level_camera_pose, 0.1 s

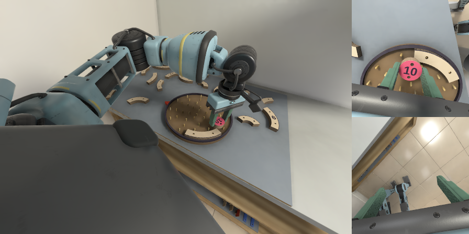R 375 225 -202, 0 100 0, 47 0 -88, 110. L 159 329 290, 1 100 0, -93 1 -36, 44. Base. Head 52 47. Camera 406, 0 73 68, 100 0 0
R594556199500600500547500412110 L540582322501600500407501464044 B500500500 E500500

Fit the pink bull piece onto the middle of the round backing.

L535582330500600500400500493042
